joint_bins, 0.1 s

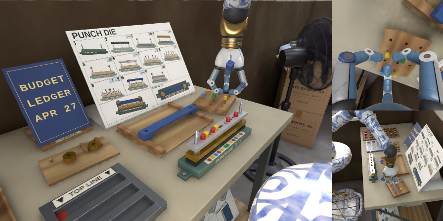R joints 12 49 -34 86 31 55 -57, 499 -296 861, 0 0 -100, 100 3 0, 22, tips 0 -19 132, 17 9 132, -16 9 133. Torso joints 518. Base. Camera 158 301 1126, 65 -61 -44, -69 -72 -2

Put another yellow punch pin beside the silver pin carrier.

128 128 128 128 128 128 128 39 128 128 128 128 128 128 128 128 128 128 128 128 128
